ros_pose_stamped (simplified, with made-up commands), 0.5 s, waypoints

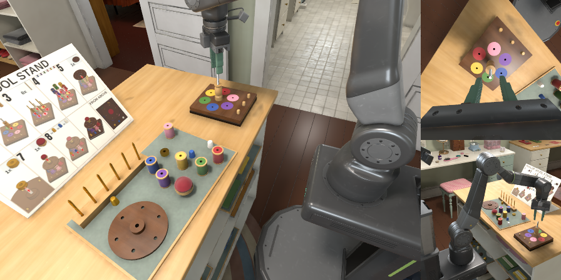R 531 -150 160, 1 0 -100, -71 70 -1, 35. Base. Camera 225 498 541, 34 -62 -71, -90 -42 -6
pose: {position: {x: 0.5308, y: -0.1498, z: 0.1599}, orientation: {x: -0.387, y: 0.922, z: -0.001, w: 0.003}}
gripper: {position: 0.0351}
base: {forward: 0.0000, left: 0.0000, turn_left: 0.000}

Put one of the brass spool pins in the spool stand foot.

pose: {position: {x: 0.5568, y: -0.0600, z: 0.1936}, orientation: {x: -0.511, y: 0.860, z: 0.000, w: 0.001}}
gripper: {position: 0.0221}
base: {forward: -0.0001, left: 0.0000, turn_left: 0.000}
